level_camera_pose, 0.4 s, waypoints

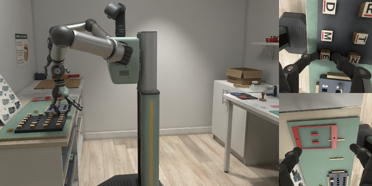R -631 252 2111, 1 100 1, 99 -1 17, 100, tips 0 -59 145, 23 101 130, 0 58 147, -23 102 129. L -432 403 1559, 6 100 0, -99 6 -15, 24, tips 0 22 145, 23 -101 130, 0 -20 146, -23 -103 129. Base. Camera 454, 0 19 98, 100 0 0
R342563778501600501599499517100t500500500i500500500m500500500r500500500 L392601640506600500401506485024t500500500i500500500m500500500r500500500 B500500500

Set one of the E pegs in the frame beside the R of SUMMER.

R342563778500600501599499517100i500502499 L392601640505600500401505485018t500496500i500499499m500505500
